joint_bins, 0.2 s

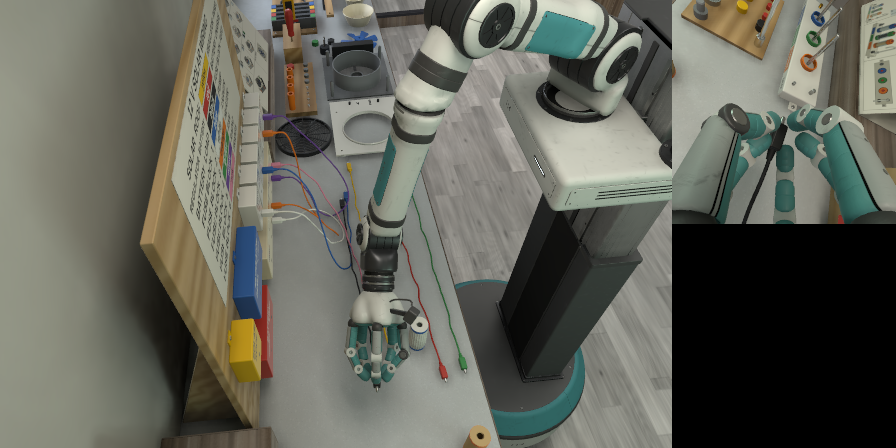R joints -26 56 109 -67 -45 126, 501 396 196, 12 78 -62, 91 -34 -25, 23, tips 0 -19 147, 18 -6 147, 11 16 147, -11 17 147, -18 -8 147. Torso joints 922. Base. Camera 561 767 1059, -1 -65 -76, -100 8 -5

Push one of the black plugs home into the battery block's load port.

119 117 129 128 134 140 32 128 128 128 128 128 128 128 128 128 127 127 127 128 128 128 128 128 128 128
